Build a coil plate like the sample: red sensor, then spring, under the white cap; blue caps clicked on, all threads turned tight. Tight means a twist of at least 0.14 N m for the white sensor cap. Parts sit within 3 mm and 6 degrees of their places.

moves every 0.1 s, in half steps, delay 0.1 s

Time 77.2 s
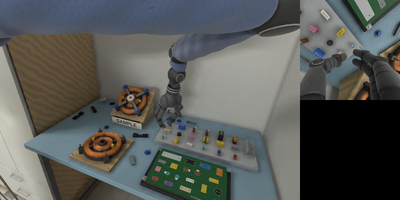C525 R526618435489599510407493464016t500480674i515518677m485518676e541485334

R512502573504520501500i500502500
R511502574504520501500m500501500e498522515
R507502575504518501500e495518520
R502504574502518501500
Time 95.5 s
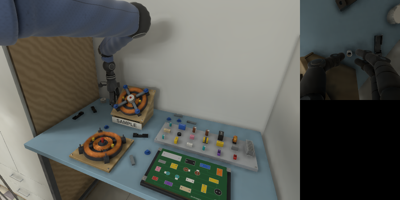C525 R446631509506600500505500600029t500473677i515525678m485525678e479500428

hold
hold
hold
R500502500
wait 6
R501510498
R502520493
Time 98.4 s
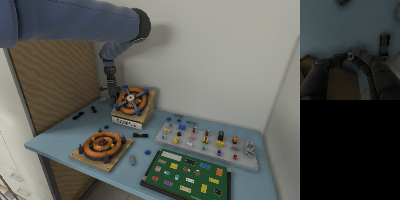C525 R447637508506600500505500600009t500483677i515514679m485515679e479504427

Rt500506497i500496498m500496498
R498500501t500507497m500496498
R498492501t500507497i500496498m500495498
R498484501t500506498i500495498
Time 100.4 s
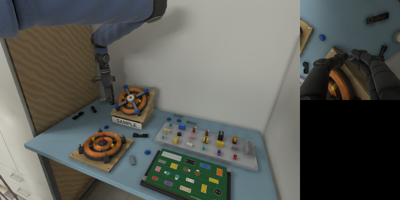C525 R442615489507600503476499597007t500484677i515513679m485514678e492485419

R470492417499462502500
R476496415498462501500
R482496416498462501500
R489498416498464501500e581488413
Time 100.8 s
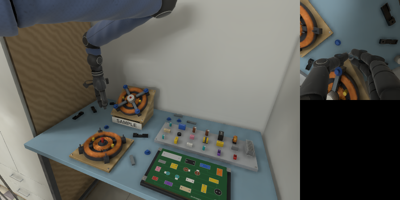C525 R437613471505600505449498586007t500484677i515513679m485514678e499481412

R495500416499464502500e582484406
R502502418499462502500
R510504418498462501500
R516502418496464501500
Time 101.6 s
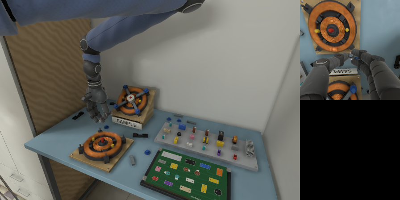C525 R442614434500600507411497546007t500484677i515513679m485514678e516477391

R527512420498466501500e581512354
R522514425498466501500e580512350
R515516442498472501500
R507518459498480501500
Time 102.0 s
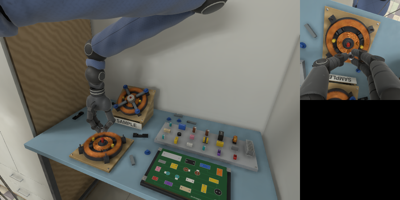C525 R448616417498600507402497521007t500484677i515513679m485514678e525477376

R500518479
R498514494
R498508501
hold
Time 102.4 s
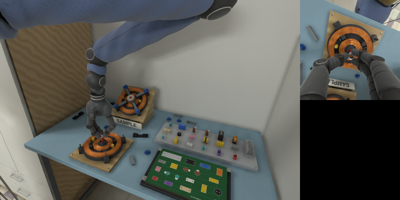C525 R449619413497600506401496515007t500484677i515513679m485514678e528480372

hold
hold
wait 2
R496502501500498500500
hold
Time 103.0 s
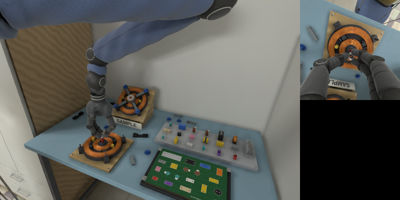C525 R449619413497600506401496515007t500484677i515513679m485514678e528480372

hold
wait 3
R496502501498500499500
hold
R497504503
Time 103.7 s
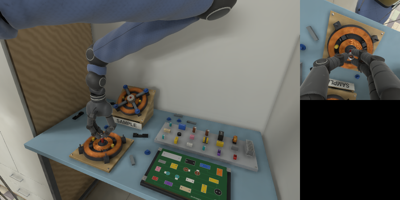C525 R449620413498600505401497514007t500484677i515513679m485514678e528480372

R497506503
R496508501
R496508501
R498510501
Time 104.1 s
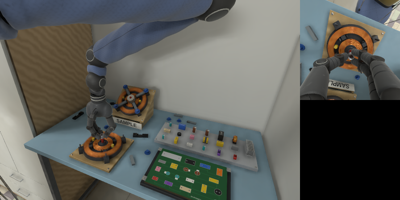C525 R449621413498600505401497515007t500484677i515513679m485514678e527481373

R498512501
R496514501
R496512501
R496512501
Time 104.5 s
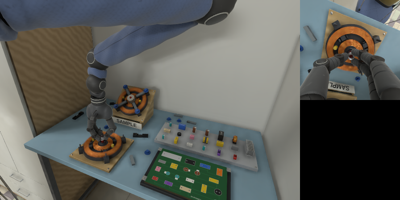C525 R449623413498600505401497515007t500484677i515513679m485514678e528483373

R496512501
R496512501
R496512501
hold
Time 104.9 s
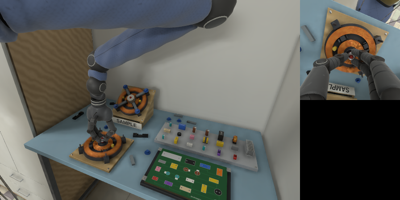C525 R449625413498600505401497515007t500484677i515513679m485514678e527485373

R498504501
R496500499
hold
R496500501
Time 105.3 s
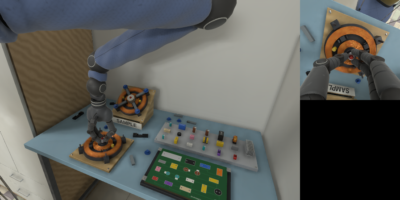C525 R449626413498600505401497515007t500484677i515513679m485514678e528486373

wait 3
Rt500504498i500496498m500497499
R497502503t500501500i500499500m500499500
Rt500499500i500501500m500501500
Rt500498500i500503500m500503500
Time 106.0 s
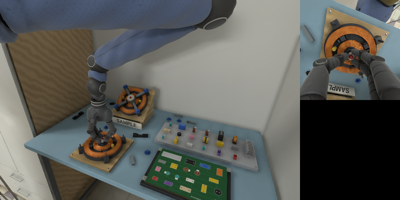C525 R449626413498600505401497515008t500483677i515513679m485514678e528486373

R498500501t500497500i500504500m500504500
Rt500495500i500507500m500506500
Rt500494500i500509500m500507500
Ri500506499m500504499
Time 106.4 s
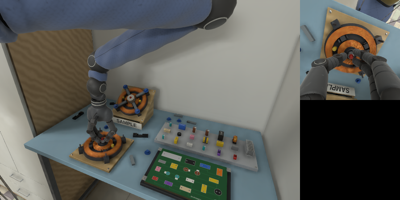C525 R449626413498600505401497515017t500479677i515518679m485519678e528486373

Rt500498499
hold
R496498501i500499500
R496492501i500499500
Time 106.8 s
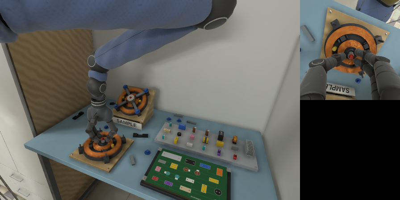C525 R449626413498600505401497515024t500476676i515523678m485522677e528486373

R496484501
R496478501
R496476501
R499480502
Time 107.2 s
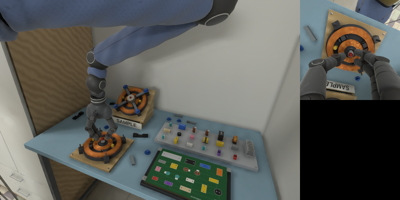C525 R449622413498600505401497515023t500476676i515522678m485522677e528484373

R499488502
R496496501
hold
hold
R492500515t500498500i500503500m500503500
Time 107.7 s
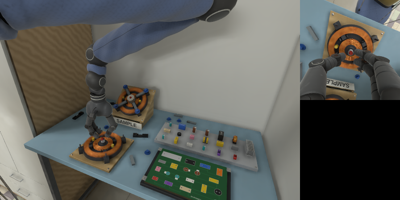C525 R449619413498600505401497515023t500476676i515522678m485522677e528481372

R486502533499498498500t500489500i500511500m500511500
R473504560498494499500t500486500i500514500m500514500e512500478
R461504582498492501500e501502498
R451504593498490499500e496508509
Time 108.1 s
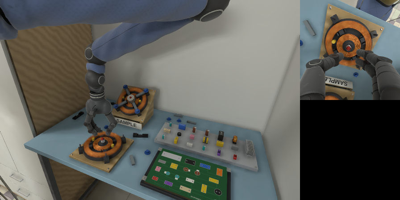C525 R446620420498600505401497512041t500468676i515530678m485530678e524481379

R448506594499490498500e492510515
R447504598500490500500i500501500e487506518
R448506596500490500500e488506516
R448506596500490500500e488504516
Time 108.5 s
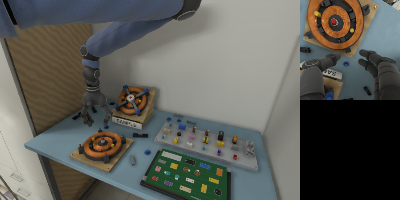C525 R436620440498600503400498505052t500462676i515536678m485536678e512482398

R451506599500490500500
R456506602501490498500
R458508601501490498500
R464508602500490500500
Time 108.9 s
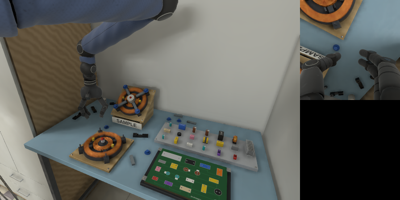C525 R425621462498600502400498498052t500462676i515536678m485536678e498483413

R472508606500488500500e490500509
R479508608502488499500e486496510
R483508609501490498500
R489508607501490498500
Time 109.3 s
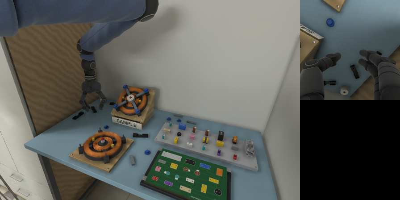C525 R419623484498600501401498489052t500462676i515536678m485536678e483485425

R494506610502490499500
R498510609500490500500e486504510
R500512608499490498500
R500514610501490498500
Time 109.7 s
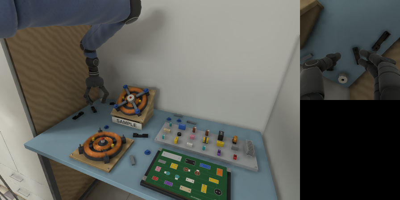C525 R418624508498600500402498482052t500462676i515536678m485536678e468488435

R500516610501490498500
R500516604501490498500
R498518596503492497500
R497520576503494497500
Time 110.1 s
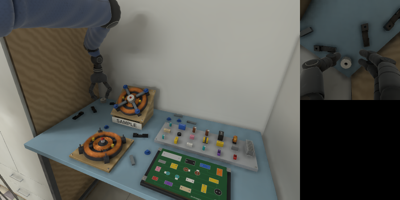C525 R418626531499600499403499474052t500462676i515536678m485536678e446494444

R496522551501494498500e501530498
R499522525e533520491
R501520510e556506484
R502510506
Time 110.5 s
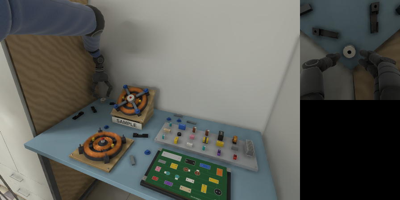C525 R417630542499600499405499470052t500462676i515536678m485536678e432503447

R499508502
hold
hold
hold
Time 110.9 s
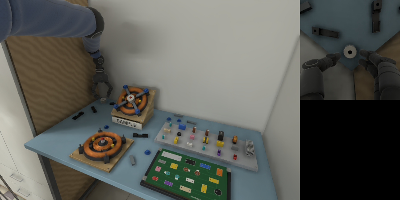C525 R417630543500600500405500470052t500462676i515536678m485536678e431504447

hold
hold
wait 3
R503510497
R508518491
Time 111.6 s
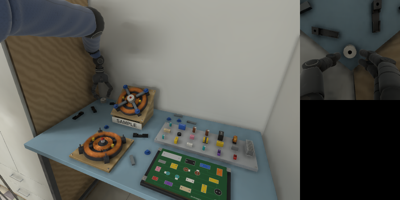C525 R417630543500600500405500470052t500462676i515536678m485536678e431504447

R507526494
R502532499
R499528502
R499520502
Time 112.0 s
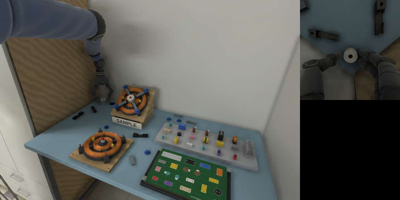C525 R418635541500600500405500470052t500462676i515536678m485536678e433507447

hold
hold
hold
Rt500504500i500495500m500496500
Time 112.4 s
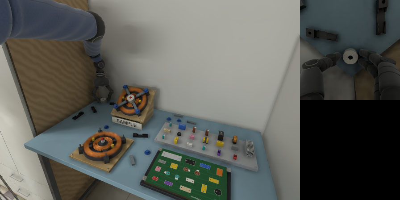C525 R418637541500600500405500470052t500462676i515536678m485536678e432508447

hold
Rt500504500i500495500
Rt500504500i500495500m500496500
Rt500504500i500495500
Rt500504500i500495500m500496500
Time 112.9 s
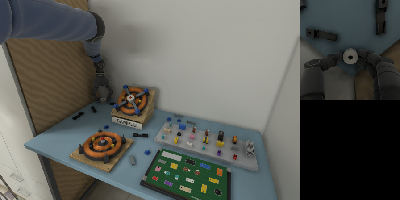C525 R418637541500600500405500470042t500467676i515531678m485532677e432508447

Rt500504500i500495500m500496500
Rt500499500i500499500m500496501
Ri500501500m500496501
Rm500496500
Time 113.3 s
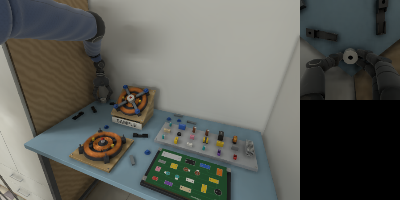C525 R418637541500600500405500470036t500469677i515527678m485528678e432508447

Rt500501500i500499500m500499500
Rt500507499i500494499m500497499
Rt500510498i500492498m500495498
Rt500507498i500494498
R501500502t500508498i500494498m500494498
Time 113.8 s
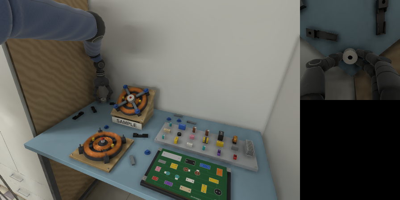C525 R418637541500600500405500470034t500470676i515526678m485526678e432508447

R501494502t500509497i500493498m500493498
R501488502t500510497i500492498
R499484502t500511497m500492498
R499486502
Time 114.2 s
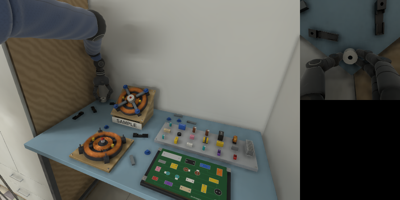C525 R418634541500600500405500470033t500470676i515526678m485526678e433507447

R499494502
hold
hold
R502504491500496500500
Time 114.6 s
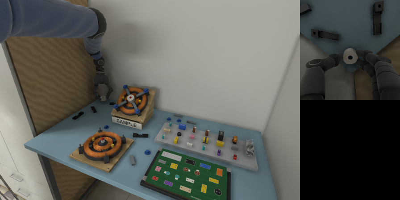C525 R418632541500600500405500470033t500470676i515526678m485526678e434505447

R504500478500488500500
R510494456500478500500
R514490438500470500500
R517488427498464501500t500511497i500491498m500491498
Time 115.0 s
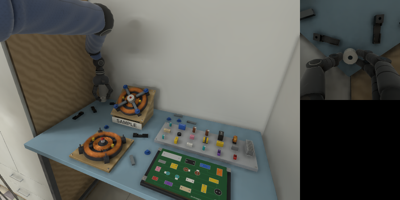C525 R420631534500600501409501459033t500470676i515526678m485526678e442501445

R517488422498462501500t500513496i500489497m500490497e629436449
R517488422498462501500t500514496i500488497m500488497
R516488423498462501500t500515495i500488496m500488496
R517490422498460501500
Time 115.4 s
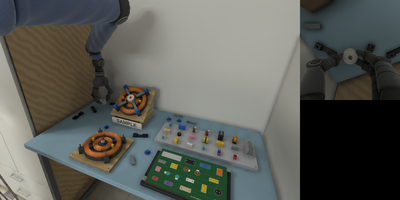C525 R424628518500600501424501435033t500470676i515525678m485525678e459489439

R517488422498460501500
R517488422498462501500
R515490421498462501500
R517490422498462501500e592450435
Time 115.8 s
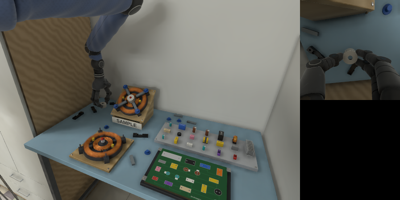C525 R428625500500600501446501416032t500470676i515525678m485525678e472480432

R517490422496462501500e587452434
R518488424496462501500e585454432
R517490422498462501500e599474422
R517490422498462501500e605492416
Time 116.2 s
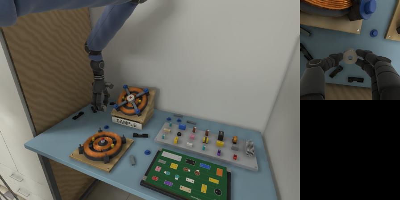C525 R432623483500600501472501404032t500470676i515525678m485525678e480471425

R517492422498462501500e599486416
R516490423498462501500e594486415
R516490423498462501500e606508404
R516492423498462501500e615532393
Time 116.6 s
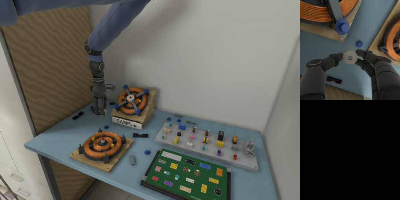C525 R436620466499600501500501400032t500470676i515525678m485525678e492468416

R517492422498462501500e605524393
R517492422498462499500e592498399
R516492423498462499500e582488402
R514494423498462501500e589510389
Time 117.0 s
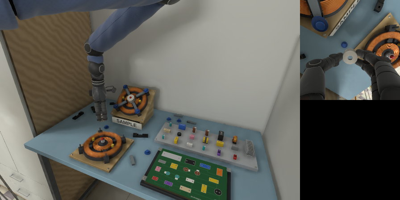C525 R440618449499600501529501404032t500470676i515525678m485525678e505471404

R514494423498460501500e595520380
R517496422498462501500
R517496422498462501500
R516498423498462501500e582524373
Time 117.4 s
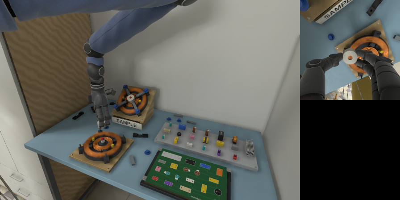C525 R444617432499600500555501417032t500470676i515525678m485525678e514472393

R514500425498462499500e587538365
R512508434499468498500e575530375
R511514449500474500500e561516387
R504524470498484501500t500513496i500490497m500490497
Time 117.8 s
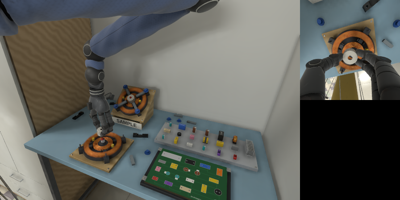C525 R447617416499600501575501434032t500470676i515525678m485525678e523476381

R499532490t500511497i500492498m500492498
R498528501t500510497
R499518502
hold
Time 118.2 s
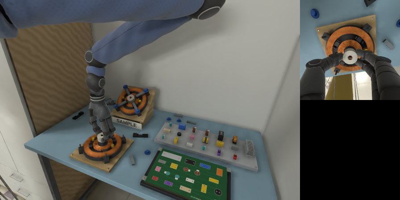C525 R448623414499600500578501438033t500470676i515526678m485526678e524480379

hold
hold
R496502501
hold
hold
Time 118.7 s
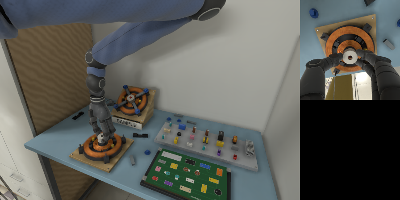C525 R448623414499600500578501438033t500470676i515526678m485525678e524481379

hold
R497500503
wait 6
R496502501
R496504499
hold
R498506501
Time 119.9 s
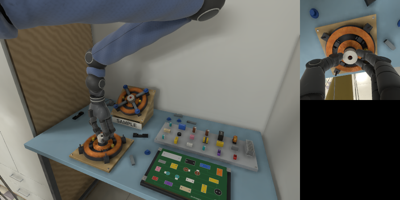C525 R448624414499600500578501438033t500470676i515526678m485525678e524481380

R498506501
R498508501
R496508501
R496508501
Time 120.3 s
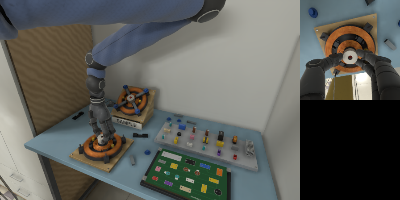C525 R448625414499600500578501438033t500470676i515526678m485525678e524482380

hold
hold
hold
R499502502500522500500t500511497m500491497
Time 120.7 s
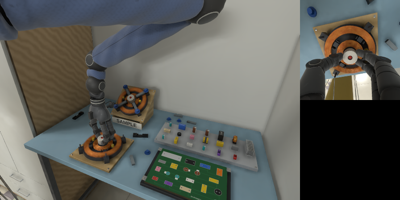C525 R448626413499600500578500438033t500470676i515526678m485526678e524483380

R499502502500546500500t500510497m500492497
R499502502500570500500t500512497i500491497m500490497e546512412
R499502502500588500500t500514496i500489497m500489497
R498502501499596498500t500515495i500488496m500488496e543516411
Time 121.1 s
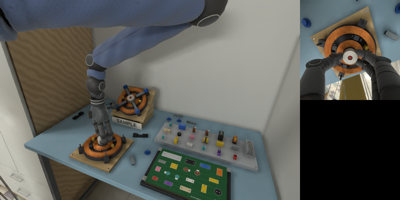C525 R448626414499600500556501417033t500470676i515525678m485526678e525485379

R498502501499598498500
R498500501500598500500e542516415
R498500501500598500500
R498502501500598500500
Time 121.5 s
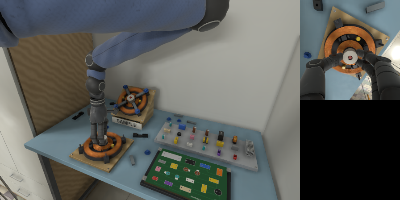C525 R448626413499600501487500401032t500471676i515525678m485525678e526487377

R498500501499596498500
R498500501499596498500e539514418
R498502501500596500500
R496500499500598500500
